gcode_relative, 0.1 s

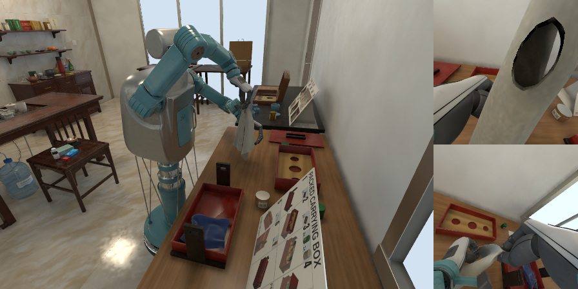R 447 -3 333, 1 1 -100, 82 -57 0, 0, tips 14 39 125, 21 47 124, 5 47 125. L 502 -5 156, 11 -74 -66, -95 -27 14, 6, tips 15 -35 124, 21 -57 125, 4 -55 125. Base. Camera 592 -1000 664, -24 85 -47, 96 26 -3

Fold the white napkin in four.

T2 G91 G1 X0.0 Y0.0 Z0.0 A0.0 B0.0 C0.0 S0.4
T2 M100 (thumb) 0.0 -1.2 0.0
T2 M100 (index) 0.0 1.4 0.1
T2 M100 (middle) 0.0 1.8 0.1
